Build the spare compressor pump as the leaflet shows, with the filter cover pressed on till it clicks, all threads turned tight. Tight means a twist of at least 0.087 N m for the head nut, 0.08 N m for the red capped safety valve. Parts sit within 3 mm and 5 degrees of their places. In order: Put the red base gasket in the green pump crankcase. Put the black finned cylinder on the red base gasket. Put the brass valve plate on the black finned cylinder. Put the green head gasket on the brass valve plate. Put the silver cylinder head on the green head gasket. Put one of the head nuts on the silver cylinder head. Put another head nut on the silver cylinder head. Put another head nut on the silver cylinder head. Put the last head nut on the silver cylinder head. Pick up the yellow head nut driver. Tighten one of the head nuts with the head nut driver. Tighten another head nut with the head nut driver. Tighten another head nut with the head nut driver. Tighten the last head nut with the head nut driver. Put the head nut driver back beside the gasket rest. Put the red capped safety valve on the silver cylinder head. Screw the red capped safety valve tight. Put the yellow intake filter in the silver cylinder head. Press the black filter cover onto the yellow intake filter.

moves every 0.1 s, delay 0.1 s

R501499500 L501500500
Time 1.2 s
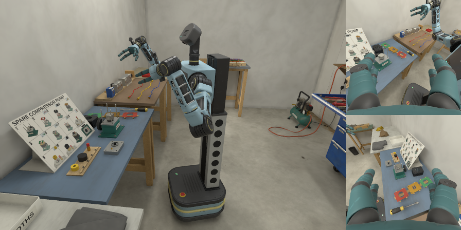C526 R416570633466544417408505540112t519434631i519566631m481566631r481434631e477608686 L471571504452536580581484556112t519566631i519434631m481434631r481566631e532619455

R501499499
R502496494497499500500
R503491486492498499500e500500500
R504484477487497497500e500499500
R506477468481496495500e500500500
R509469461475494492500e499501499
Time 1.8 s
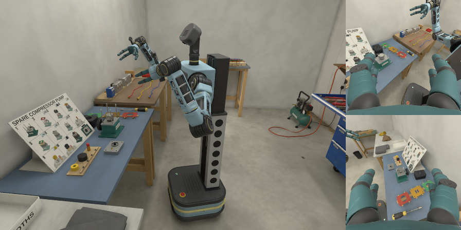C526 R417567629468538413408509538112t519434631i519566631m481566631r481434631e477608686 L471571504452536580581484556112t519566631i519434631m481434631r481566631e532619455

R511462456468493487500e498501498
R512456455463491481500e497499498
R511451458458490474500e497502497
R507450464455489467500e497502497
R498452472452489458500e498501498
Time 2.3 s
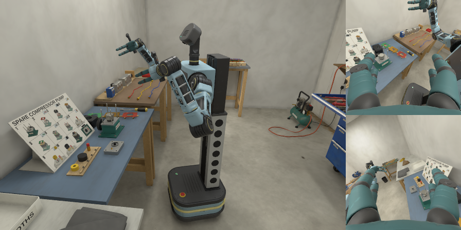C526 R421549609483499401412544515112t519434631i519566631m481566631r481434631e476607685 L471571504452536580581484556112t519566631i519434631m481434631r481566631e532619455

R486459480451490449500e498501498
R470473488452490440500e498504497
R454493493453492433500e497504496
R441520495455494427500
R434550494459498423500e498502498
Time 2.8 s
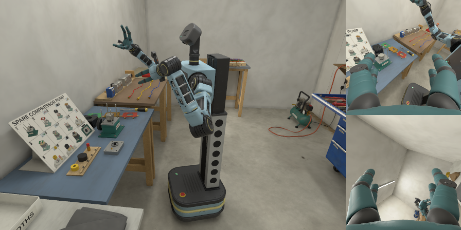C526 R415532601476450417462583460112t519434631i519566631m481566631r481434631e475608684 L471571504452536580581484556112t519566631i519434631m481434631r481566631e532619455

R437581493464502420500e498501498
R448609491471506419500e498500498
R467630491477510419500e499499500
R490641493484514422500e498498499
R514641498492516426500e498498499
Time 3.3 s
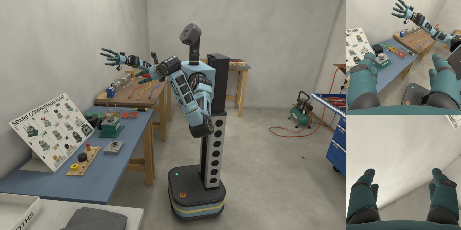C526 R387562598421474445544537418112t519434631i519566631m481566631r481434631e474609683 L471571504452536580581484556112t519566631i519434631m481434631r481566631e532619455

R535633503499517432500e497499498
R551618510505517439500e497500498
R559599515509516447500e497500498
R560579518511514456500e497500497
R555559518512512464500e496499497
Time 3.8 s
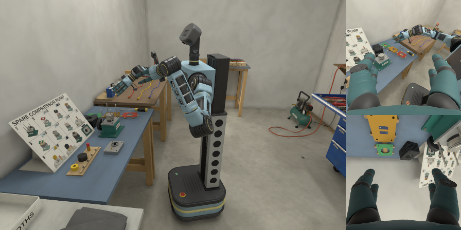C526 R400628600430564469526483405112t519434631i519566631m481566631r481434631e474609683 L471571504452536580581484556112t519566631i519434631m481434631r481566631e532619455

R546542517511509472500
R534527513508506480500
R521514508505503488500
R509505503
hold
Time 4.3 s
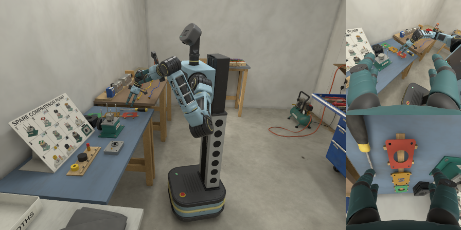C526 R419648607458590488507490401112t519434631i519566631m481566631r481434631e473609683 L471571504452536580581484556112t519566631i519434631m481434631r481566631e532619455

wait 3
R501499501
hold
R501499501
hold
hold
R499502500501501497500t500508500i500492500m500492500r500508500
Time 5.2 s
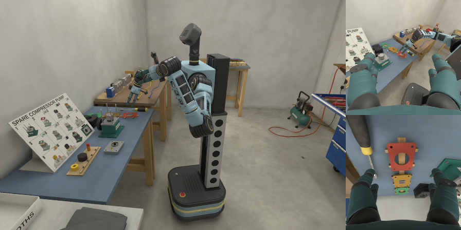C526 R420648607460591489507491401112t519434631i519566631m481566631r481434631e473609682 L471571504452536580581484556112t519566631i519434631m481434631r481566631e532619455

R498505500502501493500t500503501i500496501m500496501r500504501
R495509499503500489500t500506502i500489503m500489503r500511503
R494512499504500486500t500504499i500497499m500496499r500504499
R493515498505500483500t500502499m500498499r500502499
R492516498505500482500t500501498i500500498m500500498r500500498
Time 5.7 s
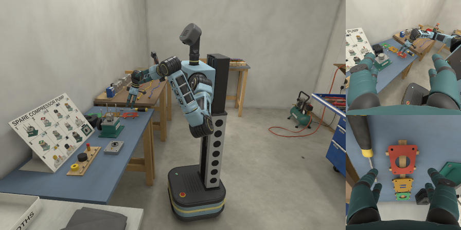C526 R419651607471596492505494400099t519441632i519557633m481557633r481443633e470610678 L471571504452536580581484556112t519566631i519434631m481434631r481566631e532619455

R493516498504500483500t500501500i500499500m500500499r500500499
R493515498504500485500t500507501i500490502m500490502r500510502
R495514499503500489500t500501500i500499500m500499500r500501500 L502499501
R497514499502500492500t500505501i500492501m500492501r500508501
R499511500501500496500t500499499i500502499m500502499r500498499
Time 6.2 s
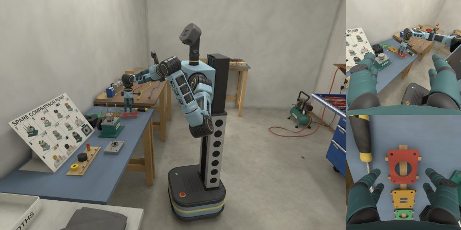C526 R416659606496600499504499400090t519446632i519553632m481552632r481448632e463613668 L471571504452536580581484556112t519566631i519434631m481434631r481566631e532619455

R500508501i500503499m500503499r500497499
R501505501i500504499
R501503501t500499500
R501502501
hold
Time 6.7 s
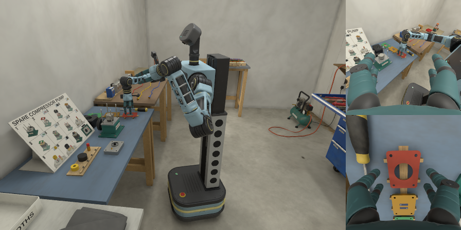C526 R415662606500600500504500400093t519445631i519554631m481555631r481445631e462614666 L471571504452536580581484556112t519566631i519434631m481434631r481566631e532619455

R501501500
hold
hold
R500500501
hold
hold
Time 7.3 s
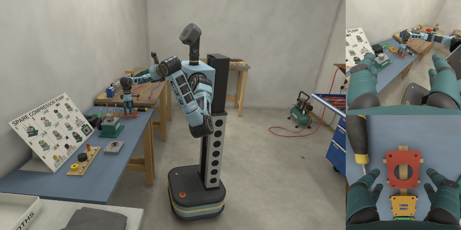C526 R415663606500600500504500400094t519445631i519555631m481555631r481445631e462614666 L471571504452536580581484556112t519566631i519434631m481434631r481566631e532619455

hold
R502506501
R503514501
R503519501
R502519500
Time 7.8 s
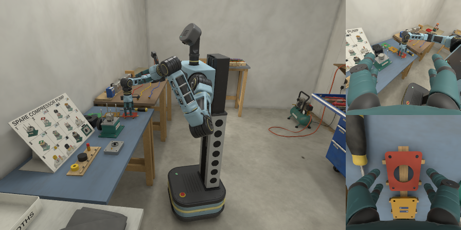C526 R416666606500600500504500400094t519445631i519555631m481555631r481445631e463615666 L471571504452536580581484556112t519566631i519434631m481434631r481566631e532619455

R502515500
R501510500
R501505501
hold
hold
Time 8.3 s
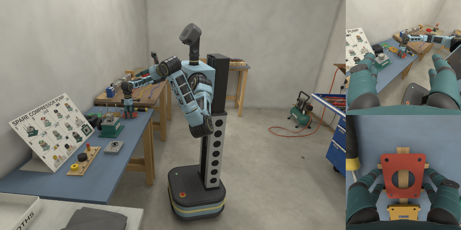C526 R416671606500600500504500400094t519445631i519555631m481555631r481445631e463617666 L471571504452536580581484556112t519566631i519434631m481434631r481566631e532619455

hold
Rt500506500i500495500m500494500r500506500
Rt500512500i500489500m500488500r500512500
Rt500503500i500499500m500499500r500501500
Rt500506501i500490501m500490501r500510501
Rt500511500i500482500m500482500r500517500
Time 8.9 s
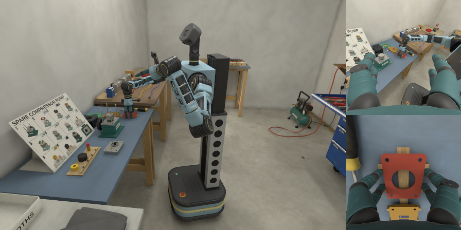C526 R416672606500600500504500400081t519452631i519550631m481549631r481451631e464617666 L471571504452536580581484556112t519566631i519434631m481434631r481566631e532619455

Rt500515500i500477499m500477499r500523499
hold
R501496501
R501492501
R501487501
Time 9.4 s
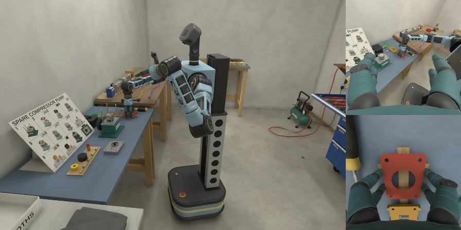C526 R416671606500600500504500400076t518454631i519546632m481546632r481454632e463617666 L471571504452536580581484556112t519566631i519434631m481434631r481566631e532619455

R501484500
R500487500
hold
hold
hold
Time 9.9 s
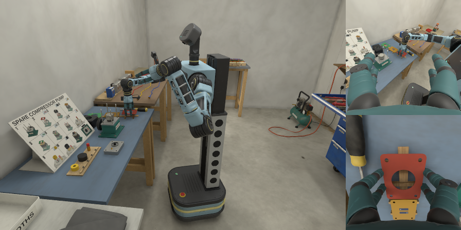C526 R416666606500600500504500400076t518454631i519546632m481546632r481454632e463615666 L471571504452536580581484556112t519566631i519434631m481434631r481566631e532619455

hold
hold
hold
R502500501
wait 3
R504490499499500501500
R508479498499500503500
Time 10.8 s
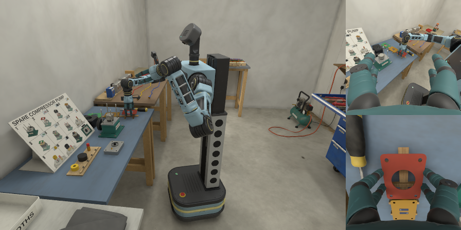C526 R416666606500600500504500400076t518454631i519546632m481546632r481454632e463615666 L471571504452536580581484556112t519566631i519434631m481434631r481566631e532619455

R513467497498500505500e502488511
R516460496497500507500
R518452494496499508500
R520448493496499508500
R521444493496500508500
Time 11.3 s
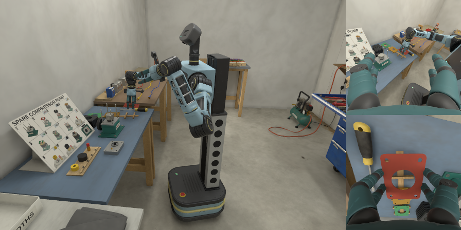C526 R422650604490599496505496400076t518454631i519546632m481546632r481454632e464611671 L471571504452536580581484556112t519566631i519434631m481434631r481566631e532619455

R522444493496500508500
R521443494496500509500
R521443494496500509500e496472504
R521443493496500508500e496464505
R522444493496500507500e497458504
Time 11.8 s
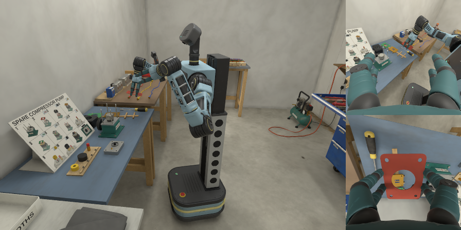C526 R431624600476597489506491401076t518454631i519546632m481546632r481454632e463603673 L471571504452536580581484556112t519566631i519434631m481434631r481566631e532619455

R520448494496500507500e499460502 Le500500500
R518452494497500506500e500464502
R515460495497500505500e501468499
R513468496498500504500
R508481498
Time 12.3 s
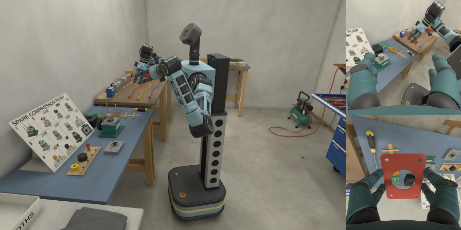C526 R438604597467593485507487401076t518454631i519546632m481546632r481454632e463585674 L471571504452536580581484556112t519566631i519434631m481434631r481566631e532619455

R504491500
hold
R501499501
hold
hold
B505503497
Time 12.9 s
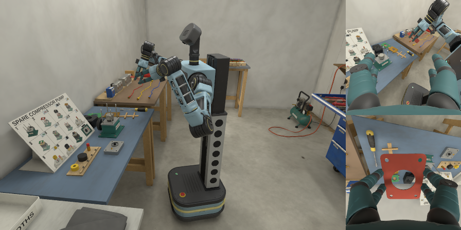C526 R440599597465592484507486401076t518454631i519546632m481546632r481454632e463582674 L471571504452536580581484556112t519566631i519434631m481434631r481566631e532619455

B513509491
B523517485
B532523480
R497501496500500500500 B540527475
B546531470
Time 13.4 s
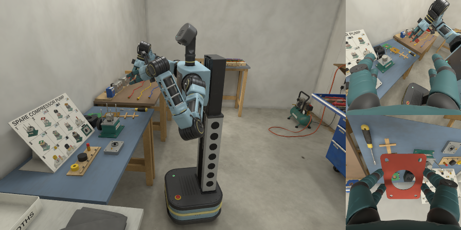C526 R432599593464592486502486401076t518454631i519546632m481546632r481454632e459582669 L458571499456536582584484552112t519566631i519434631m481434631r481566631e519619448

R500500501 B550535467
B553536465
B554537465
B554537466
B552535467
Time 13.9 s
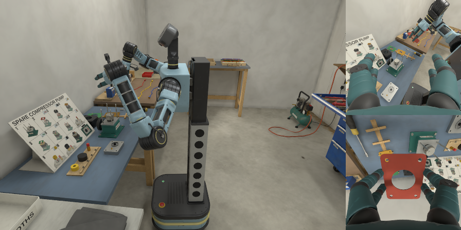C526 R409600584463592490489485402076t518454631i519546632m481546632r481454632e447582657 L423571487467536587590484541112t519566631i519434631m481434631r481566631e479619430

B548532469
B542528473
B534524477
B526519483
B517512489
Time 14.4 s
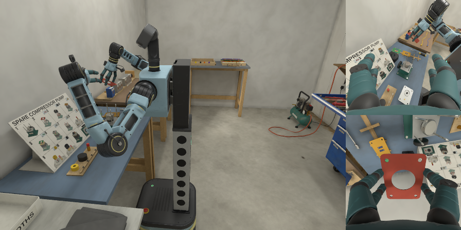C526 R389600579462592494479485403076t518454631i519546632m481546632r481454632e434582648 L393572481477536590594483531112t519566631i519434631m481434631r481566631e441619418

B508505495
hold
hold
hold
hold
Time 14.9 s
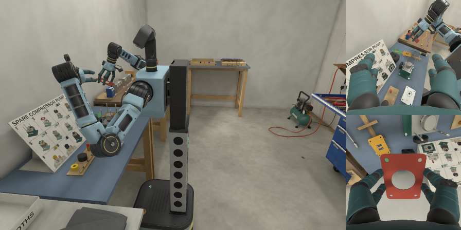C526 R388599579462592495478485404076t518454631i519546632m481546632r481454632e432582646 L391571481478536591594484530112t519566631i519434631m481434631r481566631e434619416

hold
R500500500
hold
hold
hold
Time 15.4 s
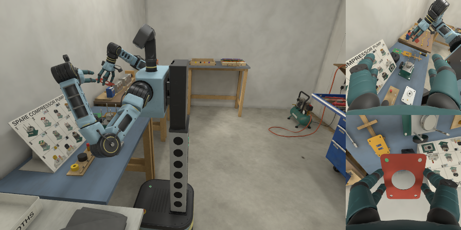C526 R387600579462592495478485404076t518454631i519546632m481546632r481454632e432582646 L390571481478536591594484530112t519566631i519434631m481434631r481566631e434619416

hold
R503504494498507498500e498496499
R505509488495514495500e494492494
R508515480492523492500e488492489
R510519474491529490500
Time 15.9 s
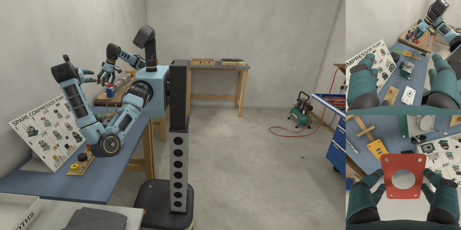C526 R388602576465593495467483407076t518454631i519546632m481546632r481454632e431581645 L390571481478536591594484530112t519566631i519434631m481434631r481566631e434619416

R511524469490534489500
R513527466490538488500
R514529463491541487500
R514529463492542487500
R512526467494542488500
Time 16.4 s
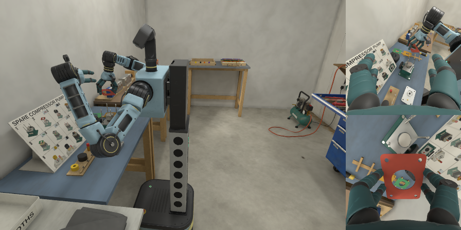C526 R393613561481598498420483443076t518454631i519546632m481546632r481454632e421581635 L390571481478536591594484530112t519566631i519434631m481434631r481566631e434619416

R510522473495541488500
R508516480497538490500
R506511486498533491500e492500487
R505507491499526493500
R503505495499519495500
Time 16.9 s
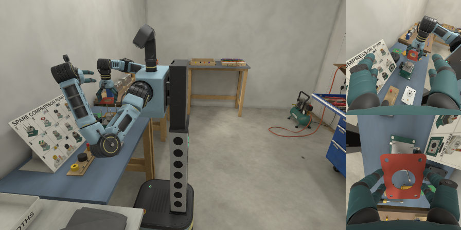C526 R397622550497600500400497498076t518454631i519546632m481546632r481454632e413583624 L390571481478536591594484530112t519566631i519434631m481434631r481566631e434619416

R502504498499511497500
R502504500
R502504501
R501503501
R501502501
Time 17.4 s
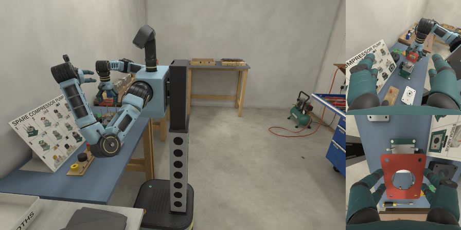C526 R398624549501600499401501512076t518454631i519546632m481546632r481454632e412584623 L390571481478536591594484530112t519566631i519434631m481434631r481566631e434619416

R501501500
R501501501
hold
R501500501
hold
hold
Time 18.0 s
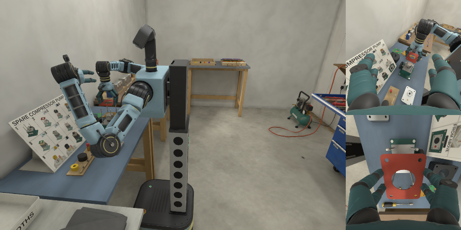C526 R397625549500600499401501511076t518454631i519546632m481546632r481454632e412584623 L390571481478536591594484530112t519566631i519434631m481434631r481566631e434619416

R501501497
R502503493
R502503490501500500500
R502503490
R501504494
R501505498
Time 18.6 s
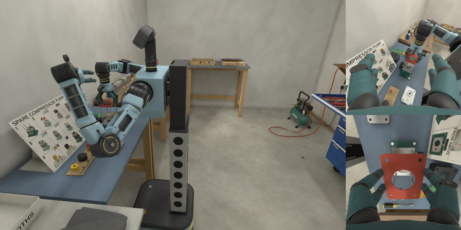C526 R398626546500600500401501511076t518454631i519546632m481546632r481454632e410584620 L390571481478536591594484530112t519566631i519434631m481434631r481566631e434619416

R501506500
R501506501
R501506501
R501506501
R501505501
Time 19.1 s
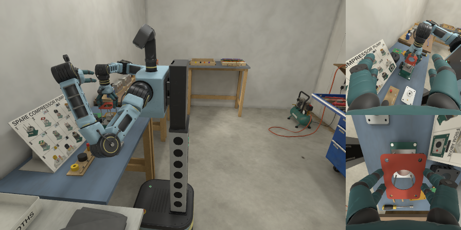C526 R398629545501600500401501511076t518454631i519546632m481546632r481454632e410585620 L390571481478536591594484530112t519566631i519434631m481434631r481566631e434619416

R501505501
R501506501
R502506501
R502506501
R501505501
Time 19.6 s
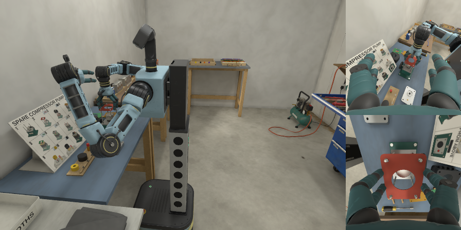C526 R398632545501600500401501511076t518454631i519546632m481546632r481454632e410587620 L390571481478536591594484530112t519566631i519434631m481434631r481566631e434619416

hold
hold
hold
R502510501
R502521501
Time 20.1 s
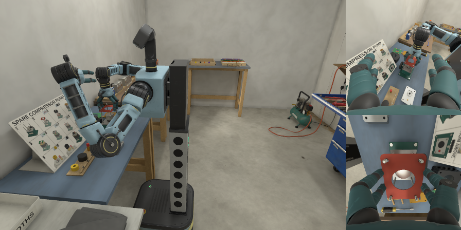C526 R398633545500600500401500511076t518454631i519546632m481546632r481454632e410587620 L390571481478536591594484530112t519566631i519434631m481434631r481566631e434619416

R501532501
R501536501
R501535501
R502531500
R502520501
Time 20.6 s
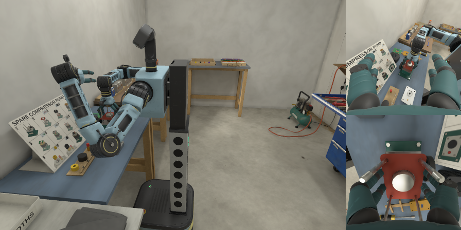C526 R398647545501600500401501511076t518454631i519546632m481546632r481454632e410594620 L390571481478536591594484530112t519566631i519434631m481434631r481566631e434619416

hold
R501502501
hold
hold
R501503501t500511500i500482499m500482499r500518499
R501506501t500508500i500487500m500487500r500514500
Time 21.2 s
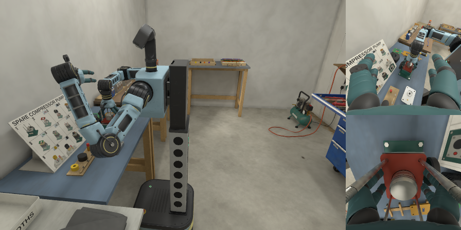C526 R398651545500600500401501511076t518454631i519546632m481546632r481454632e411596620 L390571481478536591594484530112t519566631i519434631m481434631r481566631e434619416

R501507501t500506500i500490500m500490500r500510500
R501505500t500504500i500492500m500492500r500508500
Rt500503500i500493500m500493500r500506500
Rt500503500i500494500m500494500r500505500
Rt500502500i500495500m500495500
